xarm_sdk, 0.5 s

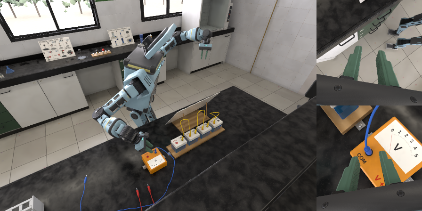R 205 -595 99, 59 17 -79, 28 -96 1, 34. L 483 291 364, -3 -49 -87, -100 5 0, 26. Base. Camera 417 -1178 956, -20 75 -63, 97 23 -3
right.set_servo_cartesian([205.1, -594.8, 98.8, 179.4, -37.8, 16.9])
right.set_gripper_position(262)
left.set_servo_cartesian([482.5, 291.4, 363.6, 180.0, -29.6, -93.0])
left.set_gripper_position(201)
base.move(0.0, 0.0, 0.0)

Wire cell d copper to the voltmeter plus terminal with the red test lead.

right.set_servo_cartesian([191.8, -675.4, 149.4, 183.9, -28.4, -8.1])
left.set_servo_cartesian([482.1, 291.7, 363.6, 180.0, -29.6, -93.0])
base.move(0.1, 0.0, 0.0)
